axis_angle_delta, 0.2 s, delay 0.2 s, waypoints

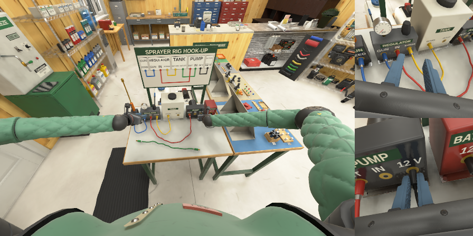R 863 -234 55, 81 5 -59, 7 -100 0, 13. L 712 230 231, 76 -36 -54, -42 -91 0, 34. Base. Head -1 48. Camera 145 -1 835, 66 -2 -75, -2 -100 0

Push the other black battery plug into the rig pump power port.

right position: -0.2 0.0 0.5; rotation: 0.31 0.65 -0.69 0.3; gripper: 3.8
left position: -2.1 -5.1 -1.6; rotation: -0.01 0.01 -1.00 10.7
base: 0.0 0.0 0.0
